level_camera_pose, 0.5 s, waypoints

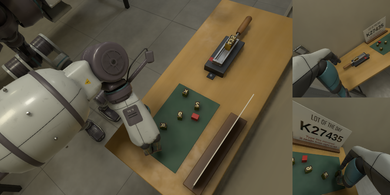R -82 530 152, 1 100 -2, 37 -3 -93, 13, tips 21 34 154, 23 82 155, 9 54 93. L 119 329 641, 0 100 0, -77 0 63, 119, tips 21 14 152, 30 -128 154, 6 -130 154. Camera 582, -16 87 46, 98 18 0
R479632288501600498537497407013t500500500i500500500m500500500 L530582410500600500423500563119t500500500i500500500m500500500

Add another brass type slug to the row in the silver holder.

R480637288501600498537497407002t500507500i501492500 Li500499500
